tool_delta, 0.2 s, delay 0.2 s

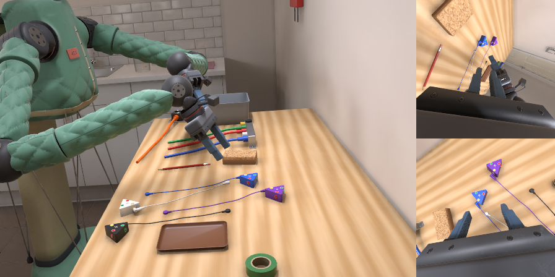R 6 408 1094, 53 84 -9, -31 9 -95, 67. L -42 329 1269, 36 59 -72, 30 -81 -51, 19. Camera 524, -3 32 95, 100 8 0

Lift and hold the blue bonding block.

R521469555489486500500 L501501499500500500500
